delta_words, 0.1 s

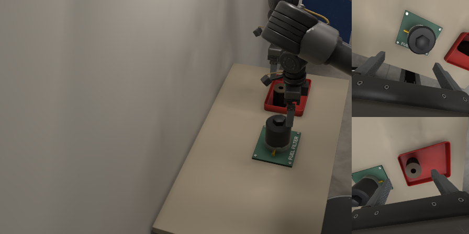R 273 1007 1315, 0 100 0, 41 0 91, 90. L 272 983 1058, 0 100 0, 22 0 97, 110. Camera 1187, -7 68 73, 99 10 0

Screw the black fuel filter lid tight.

R right 0 tipaway 0 L right 15 up 24 near 20 tipaway 0
